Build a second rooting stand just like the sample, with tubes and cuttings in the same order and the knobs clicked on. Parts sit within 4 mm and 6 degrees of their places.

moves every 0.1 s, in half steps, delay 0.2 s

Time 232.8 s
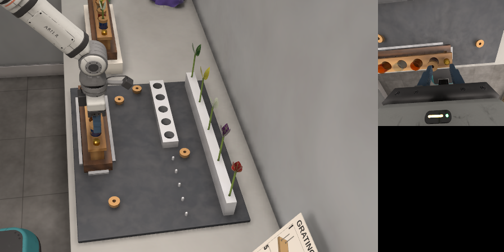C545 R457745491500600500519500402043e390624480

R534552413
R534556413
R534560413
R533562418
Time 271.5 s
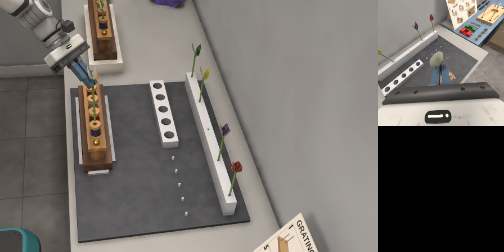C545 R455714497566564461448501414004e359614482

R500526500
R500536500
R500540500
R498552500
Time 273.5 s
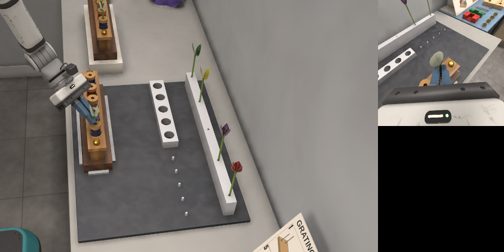C545 R455747497566564461448501414007e385625499

hold
hold
hold
hold
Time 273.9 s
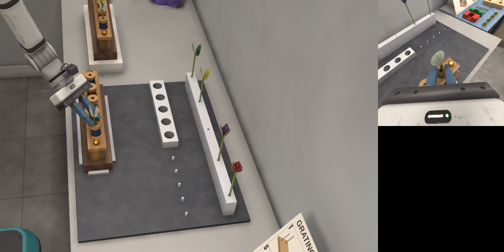C545 R455748497566564461448500414018e386625499

R482494509
R468486522500500500504
R467480543500498500500
R484478560
R522482571500496500500
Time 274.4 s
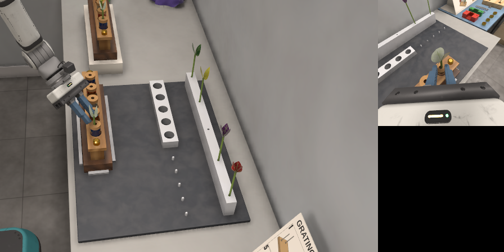C545 R452746499566564461448500414018e383624500

R556488577
R580496573500496500500
R591502568500496500500
R596504563500496500500
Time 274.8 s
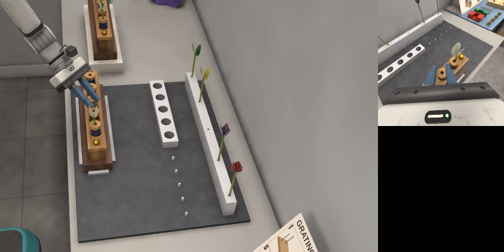C545 R455743513566564462450500413022e381625504

R600504562500494500500
R599504560
R599504560501494498500
R598504563
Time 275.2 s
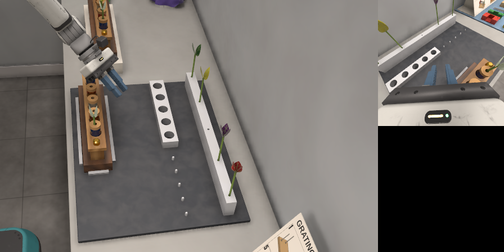C545 R475743527567565464452500412022e391632511

R600506562500494500500
R599506560500494500500
R600506556
R602506553501496498500
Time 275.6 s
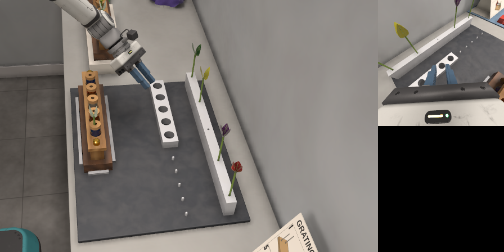C545 R495744540568565466455500411022e402643518

R601508549500494498500
R585508535
R562508518
R536504504501498498500
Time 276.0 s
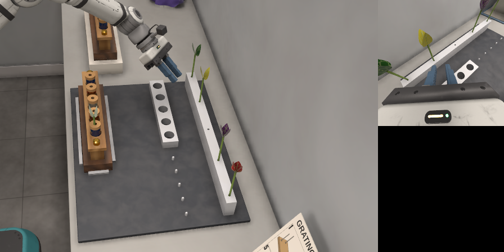C545 R516746551569565468458500409022e413658523

R518502498
R508500498
R502500500500498500500
hold
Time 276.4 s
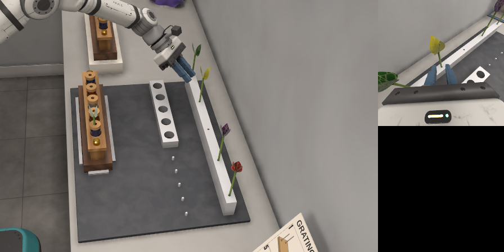C545 R525747553570564468459500409022e418665524

hold
hold
hold
R511502495498500500500
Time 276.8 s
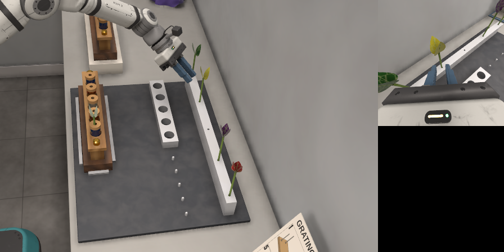C545 R525747553570564469459500409022e418665524

R525506492497500503500
R536510487
R537512485
R530508487
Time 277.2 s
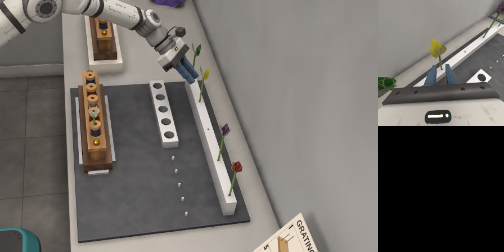C545 R529748552569565468459498409022e419667524

R518506491
R510502498
hold
R500498500
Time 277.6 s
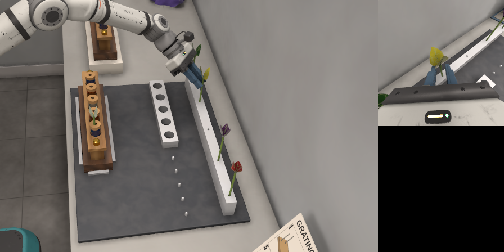C545 R534750550569565468459498409022e423672523

R500498498500500500478
hold
R500500500
hold
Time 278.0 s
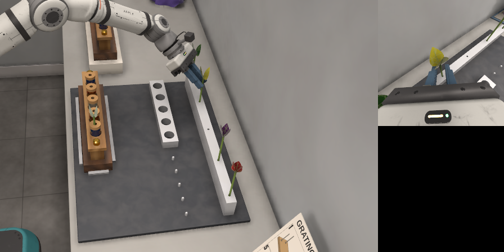C545 R534750550569565468459498409015e423673523

hold
hold
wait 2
R498482500
R498458500
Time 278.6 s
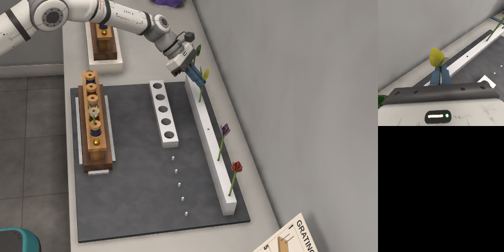C545 R534750550569565468459498409004e423673523

R500426500
R500406498
R497406497
R488418495
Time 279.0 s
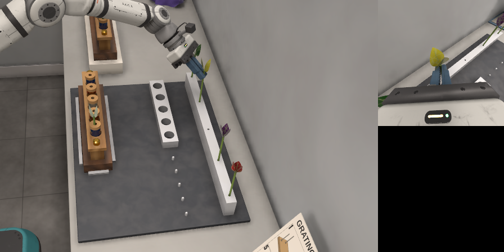C545 R534739550569565468460498409004e422669522

R470436485
R446450474
R423460463
R409470456
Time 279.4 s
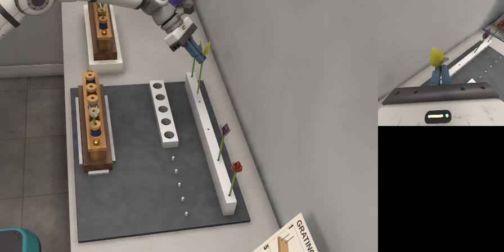C545 R530724548569565468460498409004e417659519

R404478454500502500500
R404482454
R402486454
R402486452
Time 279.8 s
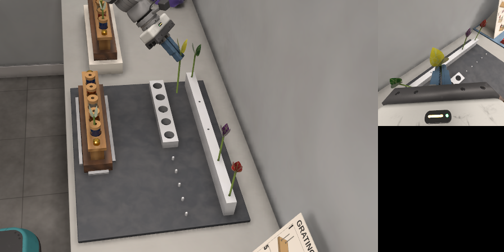C545 R511718539570564468459499409004e404641512

R402486452502500500500
R402486454
R402486454
R402484454
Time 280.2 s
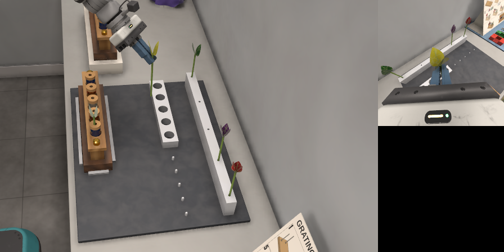C545 R491715529570564469460500408004e389628503

R402484452
R404486452
R406490453
R411494458
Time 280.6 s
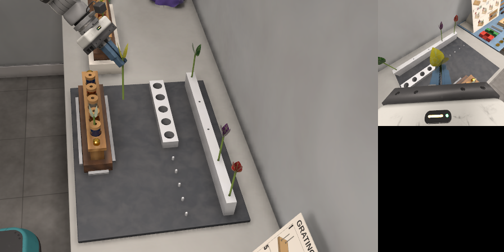C545 R470712519570564469460500408004e373619494

R432504467
R456512480
R482516492
R493514498
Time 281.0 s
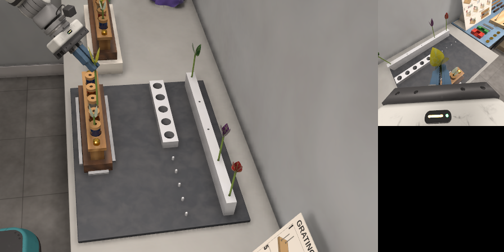C545 R454711511570564469460500408004e359615484

hold
R500502500
hold
hold
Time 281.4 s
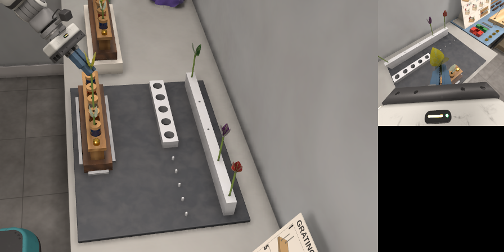C545 R452714511570564469459500409004e359614484

hold
R502512500
R502526500
R502534500
R500538500
R500552500
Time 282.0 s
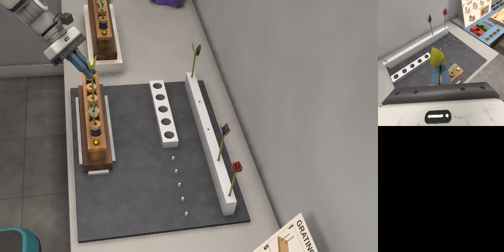C545 R453717511570564469459500409004e361615485

R500566500502500500500
R500574500
R498576500
R496574501500500498500
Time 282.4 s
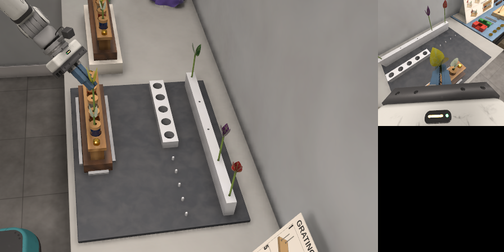C545 R453729511570564469459500409004e368617491

R496572501
R498556500
R498536500
R498516499
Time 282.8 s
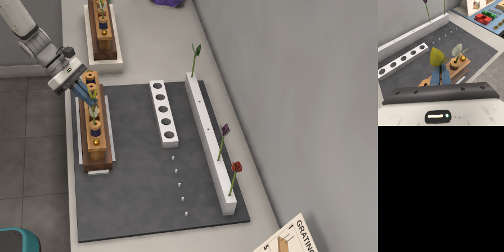C545 R453744511571563469459501409004e379623501

hold
R500502500500500500500
R500502500
hold
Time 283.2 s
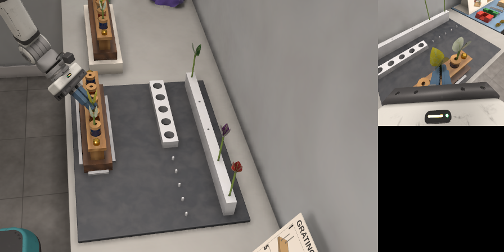C545 R452747511571563469459501409004e382625505

R500502500500500500514
hold
hold
hold
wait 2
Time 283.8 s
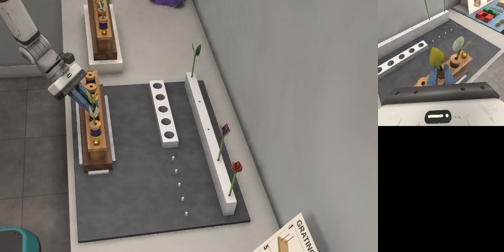C545 R452747511571563469459501409018e383626505

R483494506
R466488514500500500504
R453478526
R453468536
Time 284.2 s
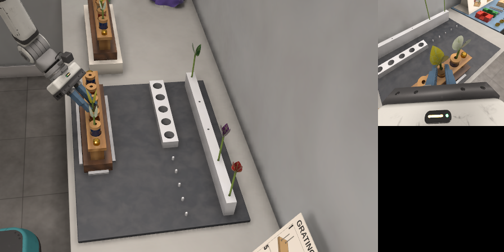C545 R449746513571563469459501409018e380624505

R481452548500502500500
R514442556500504502500
R544442553
R560448537500502500500
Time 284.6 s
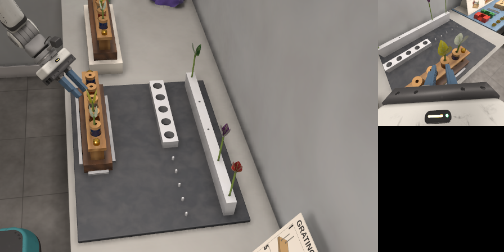C545 R444739520571563468459501409022e373622504

R575464504500502500500
R585480475500502500500
R591494453500502500500
R594498446500502500500
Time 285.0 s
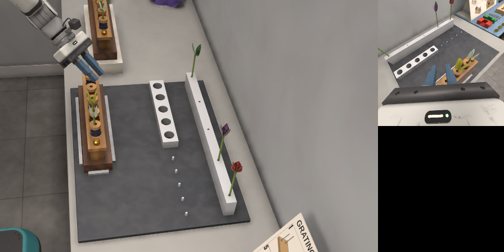C545 R457730525570564467457500410022e374621502

R595500442
R595500442500502498500
R593500442500504498500
R593500442
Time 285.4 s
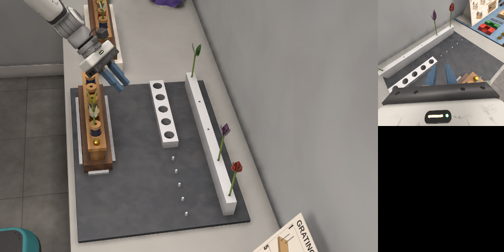C545 R477729514569564466455500411022e383623499

R595500442500502500500
R595500442500502500500
R593500442
R590504441500502500500
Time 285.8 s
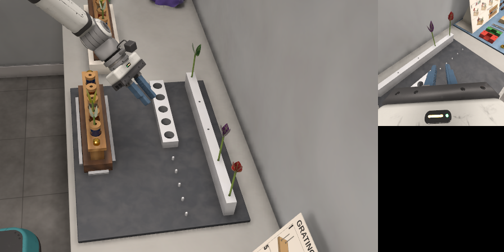C545 R496729502568564464453500412022e393628495

R587512435
R584522430500502500500
R577532428500504498500
R570538425
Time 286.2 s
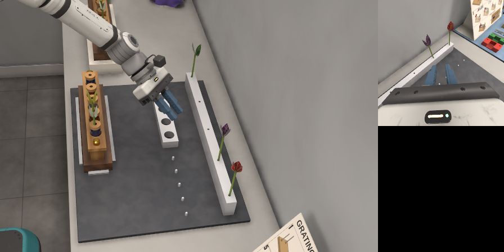C545 R517731487567564463452500413022e408636490

R566544424500502500500
R563546423500502500500
R564546425
R563542429500502500500
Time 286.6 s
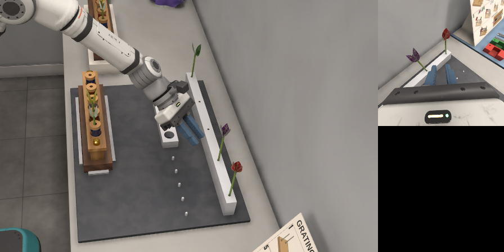C545 R530738473566564462450500414022e417643485

R555532447
R541520467
R525510484
R513506493
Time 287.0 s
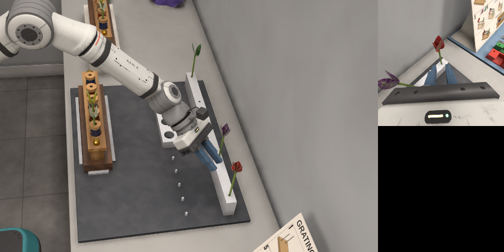C545 R542746460565565461449500414022e427654479

R505502497
R502500500
hold
hold
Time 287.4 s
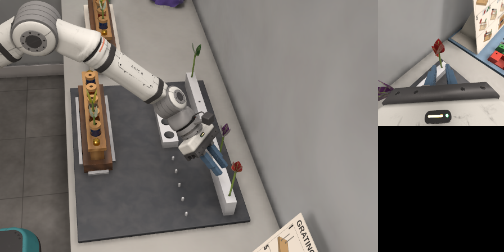C545 R545747459566564461449500414022e430657477

R500500500500502500500
hold
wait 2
R511502495
R522506490498500500500
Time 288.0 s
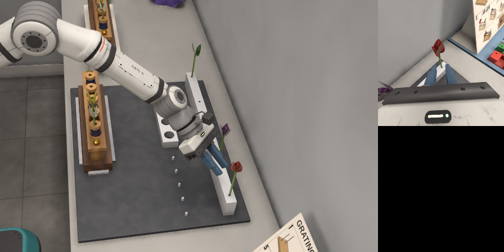C545 R545747459565564460448500415022e430658478

R533512482
R534512479498500500500
R527508483
R518504489
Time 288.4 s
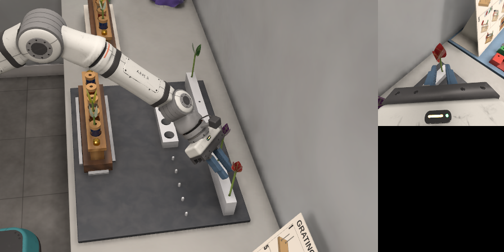C545 R550749456565564460448499415022e432662477

hold
R502500500
hold
R500500500500500500478
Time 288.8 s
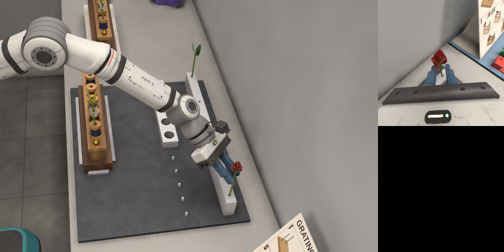C545 R553750454565564459448499415022e435666476

hold
hold
hold
hold
hold
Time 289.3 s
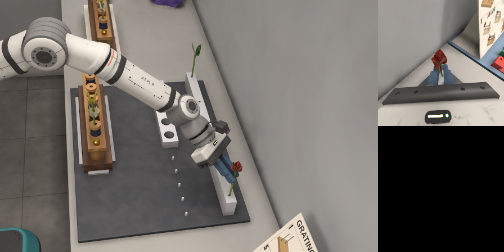C545 R553750454565564459448499415007e435666476

hold
hold
R500478500
R500454500
R498420500
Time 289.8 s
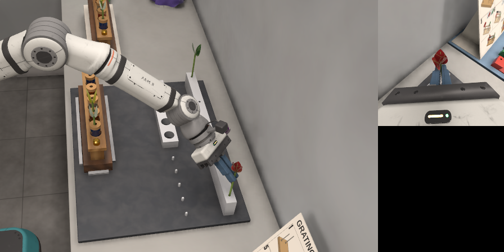C545 R553750454565564459448499415004e435666476

R498398500
R495392503
R484402510
R461424526
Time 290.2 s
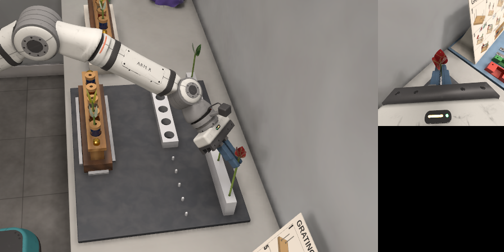C545 R553733454565564459448499415004e431659475

R436446542
R417468555
R408484562
R407494564
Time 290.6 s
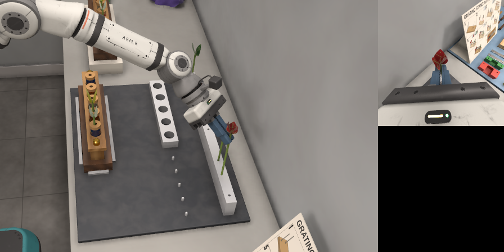C545 R541718462565564460448499414004e418643479

R405496565
R405496565
R403496565502500500500
R405496565
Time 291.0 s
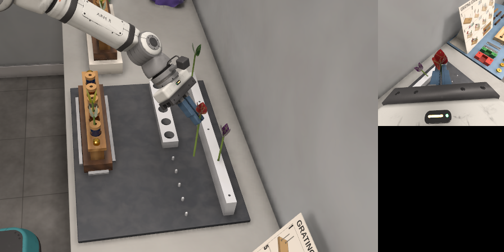C545 R524717474565564459448499414004e408635483

R404496563
R405496565
R405496565
R405494565
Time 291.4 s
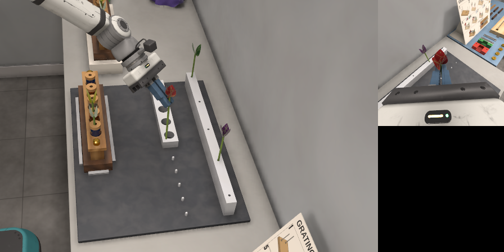C545 R504715487566564460448500414004e394626487

R405496565
R405496565
R405496567
R405496565
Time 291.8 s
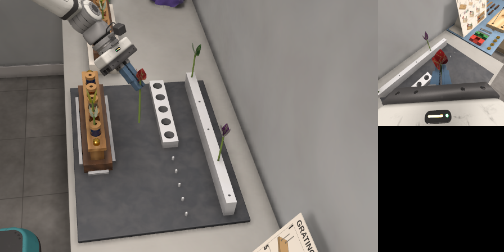C545 R484714501566564460448500414004e382621490

R405496565
R405494565
R410496563502500501500
R426498551
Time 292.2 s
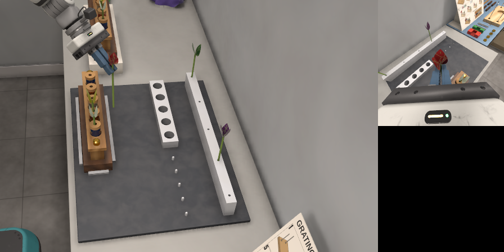C545 R462713516566564460448500414004e369617492

R447500538
R472506521
R490508509
R499506502
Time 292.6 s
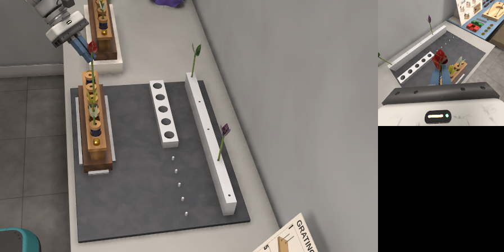C545 R450713524566564461449500414004e364617493

hold
hold
R500500500
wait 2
R500512502
R500526502
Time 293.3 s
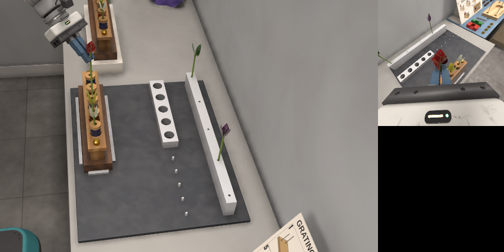C545 R450714524566565461448500414004e364617494

R500534502
R500538502
R498552500
R498568500
